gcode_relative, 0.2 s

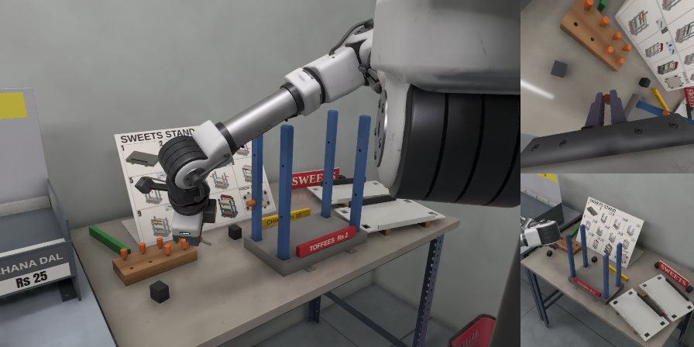R 710 5 115, 47 -26 -84, 67 -53 53, 12. Base. Camera 106 278 457, 77 -56 -31, -58 -81 1

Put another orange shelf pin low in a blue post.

G91 G1 X-17.1 Y-14.4 Z3.4 A-6.6 B4.5 C2.3 S0.0
